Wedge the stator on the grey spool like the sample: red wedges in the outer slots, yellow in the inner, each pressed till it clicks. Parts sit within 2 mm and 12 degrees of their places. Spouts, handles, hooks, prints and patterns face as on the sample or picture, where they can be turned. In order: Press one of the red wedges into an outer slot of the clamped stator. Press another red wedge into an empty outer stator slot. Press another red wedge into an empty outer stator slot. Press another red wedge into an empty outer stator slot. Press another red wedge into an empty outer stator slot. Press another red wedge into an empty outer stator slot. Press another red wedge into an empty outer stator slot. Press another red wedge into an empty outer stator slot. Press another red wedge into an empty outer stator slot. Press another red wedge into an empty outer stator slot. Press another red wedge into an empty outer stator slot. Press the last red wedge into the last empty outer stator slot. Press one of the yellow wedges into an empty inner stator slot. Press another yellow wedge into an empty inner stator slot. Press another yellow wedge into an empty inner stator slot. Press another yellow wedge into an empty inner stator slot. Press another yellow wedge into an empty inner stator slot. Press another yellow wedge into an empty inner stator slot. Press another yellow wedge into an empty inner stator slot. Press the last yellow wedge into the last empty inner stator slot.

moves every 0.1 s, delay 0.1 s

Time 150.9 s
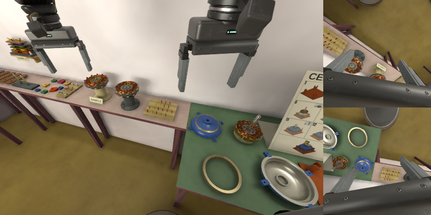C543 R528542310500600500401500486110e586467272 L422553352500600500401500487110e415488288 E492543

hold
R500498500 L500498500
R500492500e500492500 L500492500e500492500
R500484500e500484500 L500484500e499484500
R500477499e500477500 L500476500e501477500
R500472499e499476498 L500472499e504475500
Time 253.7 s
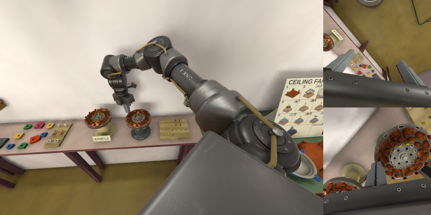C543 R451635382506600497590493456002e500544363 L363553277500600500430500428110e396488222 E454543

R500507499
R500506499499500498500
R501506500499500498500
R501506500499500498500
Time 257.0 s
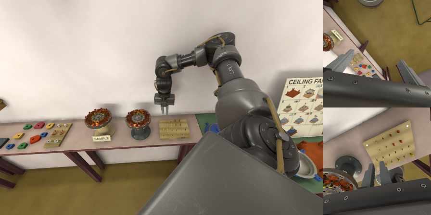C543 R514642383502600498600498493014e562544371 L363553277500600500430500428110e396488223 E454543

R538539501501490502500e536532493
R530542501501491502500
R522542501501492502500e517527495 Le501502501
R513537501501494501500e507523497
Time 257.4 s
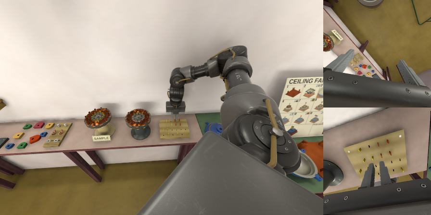C543 R524656384500600499600500504014e573554368 L363552277500600500430500428110e397488223 E454543

R507530500e501517499
R502519500
R500510500
hold
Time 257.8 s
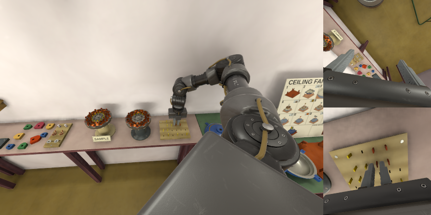C543 R526666384500600500600500506014e573560369 L363553277500600500430500428110e396489222 E454543

hold
hold
R500499500500500500486
hold
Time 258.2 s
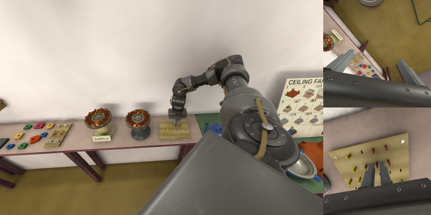C543 R526666384500600500600500506014e573560369 L363553277500600500430500428110e396489222 E454543

hold
hold
hold
R500497499
R500495499
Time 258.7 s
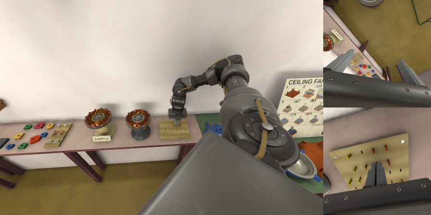C543 R526666384500600500600500506002e573560368 L363553277500600500430500428110e396488222 E454543

R500492499
R500490499
R500489499
R500488499
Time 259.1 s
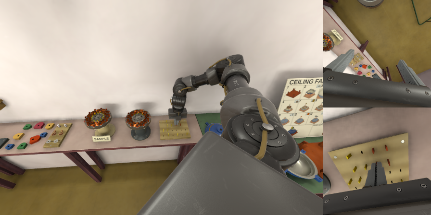C543 R526666383500600499600500506002e573560367 L363553277500600499430500428110e396488221 E454543

R499487499
hold
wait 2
R499487499
hold
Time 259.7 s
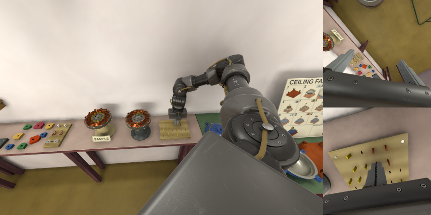C543 R526666383500600499600500506002e573560367 L363553277500600499430500428110e396488221 E454543

hold
hold
hold
R499487499
hold
hold
hold
hold
hold
R499487499
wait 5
R498487499
hold
hold
hold
R499487499
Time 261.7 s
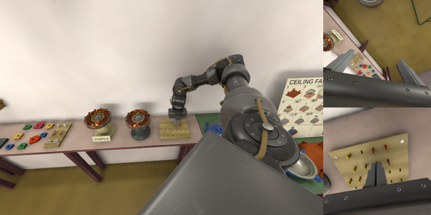C543 R526666383500600499600500506002e573560367 L363553277500600499430500428110e396488221 E454543

hold
hold
hold
R499487499
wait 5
R499487499
hold
hold
R498487498
hold
hold
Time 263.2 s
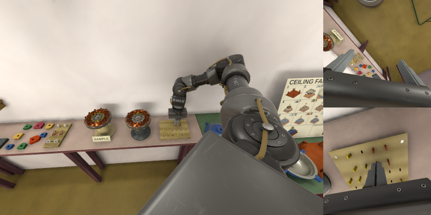C543 R526665383500600499600500506002e573560367 L363553277500600499430500428110e396488221 E454543

hold
R499487498
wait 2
R499487498
hold
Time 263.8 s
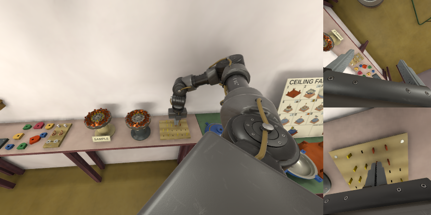C543 R526665383500600499600500506002e573560367 L363553277500600499430500428110e396488221 E454543

hold
hold
R499487498
hold
hold
hold
R499487498
hold
hold
hold
R499487498
hold
hold
hold
R499487498
hold
hold
hold
R499487498
hold
hold
hold
R499487498
hold
hold
hold
R499487498
hold
hold
hold
R499487498
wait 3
R499487498
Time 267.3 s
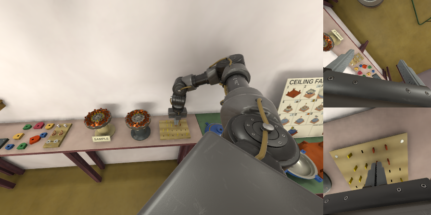C543 R526665383500600499600500506002e573560367 L363553277500600499430500428110e396488221 E454543

hold
hold
hold
R499487498
hold
hold
hold
R499487498
hold
hold
hold
R499487498
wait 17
R499488497
hold
hold
R499487497
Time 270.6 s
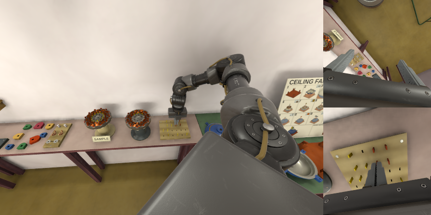C543 R526664382500600500600500506002e573559367 L363553277500600499430499428110e396488221 E454543

hold
hold
hold
hold
hold
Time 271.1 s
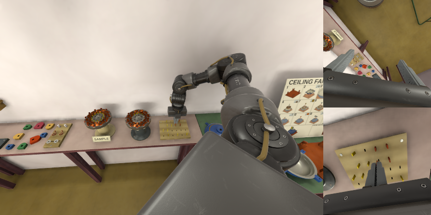C543 R525661384499600500600501506002e574558369 L363553277500600500430500428110e396489223 E454543

R503503499
hold
hold
hold
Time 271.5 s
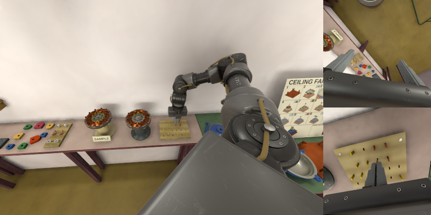C543 R526662383500600500600500506002e574558367 L363553277500600500430500428110e395489222 E454543

hold
hold
hold
hold
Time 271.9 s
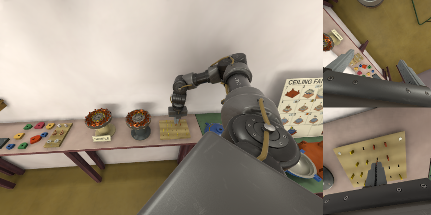C543 R526661383500600500600500506002e575558368 L363553277500600500430500428110e396489222 E454543

R500500501
hold
hold
hold
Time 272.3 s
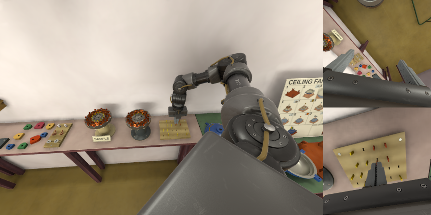C543 R526661383500600500600500506002e574559368 L363553277500600500430500428110e396489222 E454543

hold
R500496500
R500490500
R496479500
R492469500500502500500
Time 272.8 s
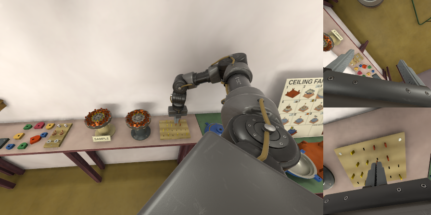C543 R526659383500600500600500506002e575557368 L363553277500600500430500428110e396489222 E454543

R483461501500507500500
R475457502500512500500
R467459503500515500500e477479507
R461462503500518499500e467474508
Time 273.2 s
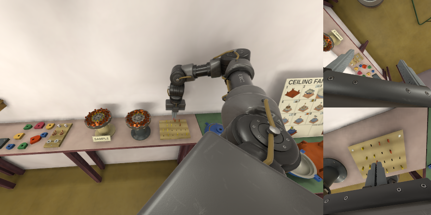C543 R518644384499600500600501495002e571551369 L363553277500600500430500428110e395489222 E454543

R457467503500519499500e460475508 Le502500500
R454470503500519500500e457475506
R452474504500519500500e454475504
R451478504500519500500e452480502
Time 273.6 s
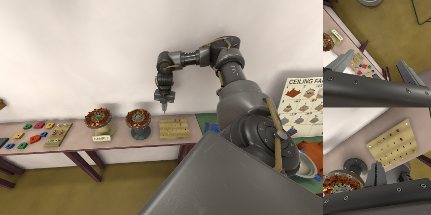C543 R501631385500600500595500470002e554540372 L363553277500600500430500428110e396488222 E454543

R450481504500519500500e451485500
R447484504500519500500e449485497
R447489504500519500500e447488494
R447493504500519501500e447496493
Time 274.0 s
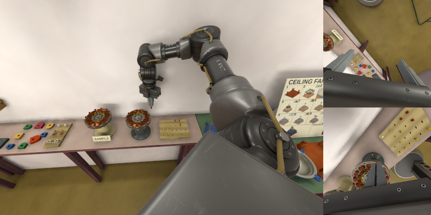C543 R481623387500600500584500445002e533534371 L363553277500600500430500428110e396488222 E454543

R450500504500519500500e449502491
R454508503501518500500
R465516503501518500500
R477520502500516501500
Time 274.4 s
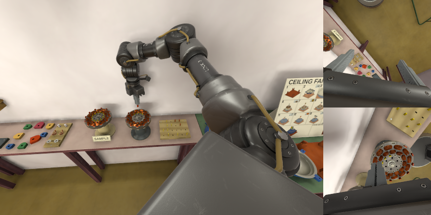C543 R461624388501600500567500426002e514537367 L363552277500600500430500428110e396488223 E454543

R489517501500511501500
R496510500500506500500
R500504500
hold
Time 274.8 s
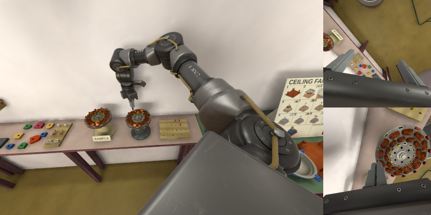C543 R457630389500600500556500417002e510541366 L363552277500600500430500428110e396488222 E454543

hold
hold
hold
R501501500500500500504
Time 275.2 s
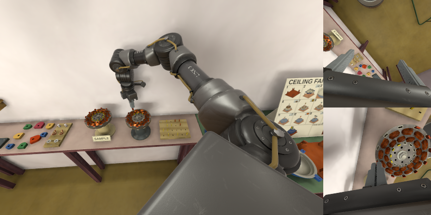C543 R457630389500600500556500417002e510541367 L363552277500600500430500428110e396488223 E454543

R501502500
R500503500
R500505500499500499500
R500506499498500499500
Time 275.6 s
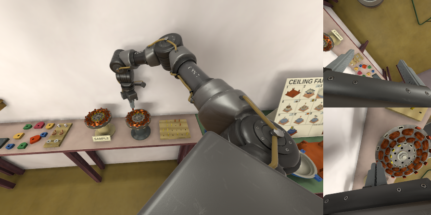C543 R457631389500600500556500417002e510542367 L363552277500600500430500428110e396488223 E454543

R500506499497500498500
R500506500497500498500
R500506500497500498500
R500506500498500498500
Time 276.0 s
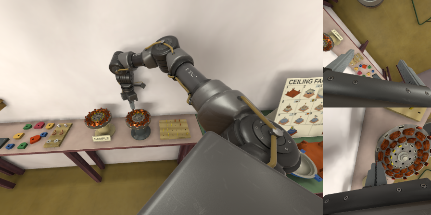C543 R457634389503600496556495417002e506544365 L363552277500600500430500428110e396488222 E454543

R500506500498500499500
R500506500498500499500
R500506500
R500507500499500499500
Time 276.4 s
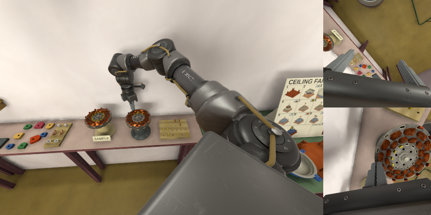C543 R457636389505600493555491417002e503546365 L363552277500600500430500428110e396488223 E454543

R500507500498500499500
R500509500
R500511500498500498500
R500508500
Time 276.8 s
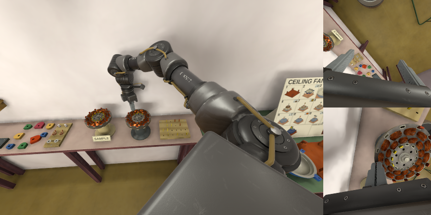C543 R457637389506599491555490417002e501548364 L363552277500600500430500428110e396488223 E454543

R500505500
R500502500
R501499500
R501498500
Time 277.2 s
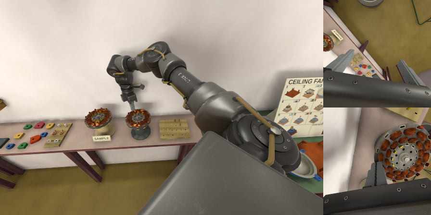C543 R457637389507599490555488418002e501547363 L363552277500600500430500428110e396488223 E454543

hold
hold
R500498500500500500512
hold
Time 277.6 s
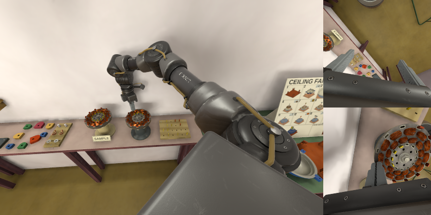C543 R457637389507599490555488417002e501547363 L363552277500600500430500428110e396488223 E454543

hold
hold
R500499500
R501495500
R504490500
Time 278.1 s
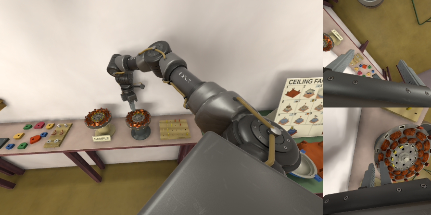C543 R457636389507599490555488417014e501547363 L363552277500600500430500428110e396488223 E454543

R516484499500497500500
R529481498500494501500
R543486497500488502500
R551495497500484503500
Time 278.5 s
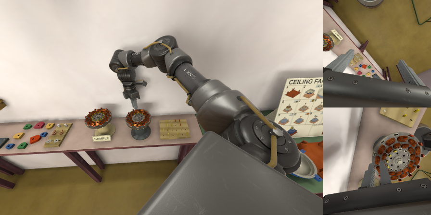C543 R467629388506599491562489422014e515541368 L363553277500600500430500428110e397488223 E454543

R555504497500481503500e562492513
R555509497501480503500
R554512496501479503500
R552515496501480502500
